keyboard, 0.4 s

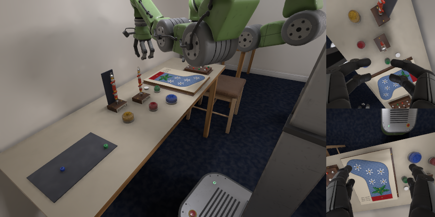R 167 289 948, 0 100 0, -67 0 -74, 126, tips 18 -74 147, 18 74 147, -18 74 147, -18 -74 147. L -101 259 848, 0 100 1, -48 -1 88, 39, tips 18 27 131, 18 -27 131, -18 -27 131, -18 27 131. Base. Camera 495, -1 55 83, 100 2 0

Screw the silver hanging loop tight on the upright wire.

L> d47 r14 s8
